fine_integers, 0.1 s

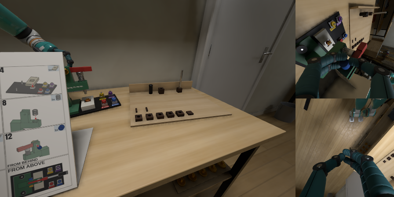R 332 -272 336, 0 1 -100, 0 100 1, 0, tips 0 -7 145, 12 3 146, -12 3 146. L 339 625 186, 33 -68 -66, 38 -54 75, 7, tips 0 16 130, 12 -2 129, -12 -15 131. Base. Head 37 26. Camera 181 55 269, 72 54 -44, 60 -80 0
33163,-27222,33633,-46,31413,94,0,0,-717,14487,1151,298,14622,-1152,298,14622,33905,62452,18570,22064,6327,1763,733,0,1572,13025,1152,-233,12909,-1151,-1510,13116,0,0,0,6444,4544

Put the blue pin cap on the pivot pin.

33163,-27225,33641,-43,31409,95,0,0,-616,14451,1151,156,14572,-1152,156,14572,33865,62487,18468,22062,6328,1749,0,0,1188,12872,1151,-287,12915,-1151,-711,12710,1,-13,1,6440,4540
